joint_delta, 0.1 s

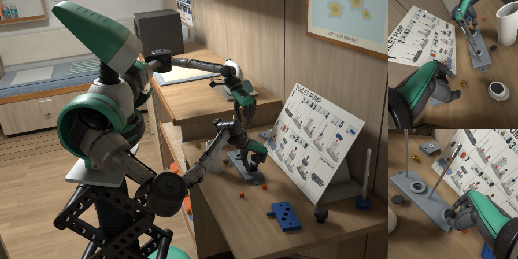R joints 64 29 -65 103 46 -68 32, 516 22 851, -3 5 -100, 82 57 0, 9, tips 16 30 124, 15 64 125, 6 44 69, -10 41 61, -22 40 55. L joints 107 80 -104 106 109 -50 -33, 493 298 905, 0 -1 -100, -64 77 -1, 20, tips 15 -23 124, 15 -72 125, 6 -44 74, -10 -40 66, -21 -39 60. Torso joints 218. Base. Camera 492 -1128 1550, -13 90 -42, 99 10 -10

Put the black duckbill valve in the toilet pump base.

R500499499499500500500501t500499500i500502500m500500500r500499501l500500500 L500500500499500500500499t500500500i500500500m500500500r500500499l500500500 B500500500
